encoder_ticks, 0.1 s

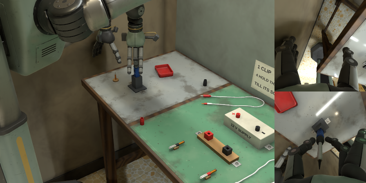R joints 108 33 -119 115 -66 6 -44, 467 -154 912, 0 1 -100, -83 -55 -1, 26, tips 0 -22 144, 23 99 132, 0 21 146, -23 99 132. L joints 25 -1 -22 89 20 -114 92, 567 108 823, 0 0 -100, 0 -100 0, 126, tips 0 76 145, 23 -74 147, 0 -74 147, -23 -74 147. Torso joints 733. Camera -519 -926 1571, 66 52 -54, 60 -80 -3
3282,2419,697,3359,1292,2117,1552,26,0,-22,144,23,99,132,0,21,146,-23,99,132,2333,2036,1796,3063,2279,748,3094,126,0,76,145,23,-74,147,0,-74,147,-23,-74,147,733

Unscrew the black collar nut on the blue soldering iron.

3265,2426,723,3358,1269,2110,1861,26,0,-23,144,23,102,130,0,21,146,-23,102,130,2334,2036,1796,3064,2279,746,3095,126,0,76,145,23,-74,147,0,-74,147,-23,-74,147,732
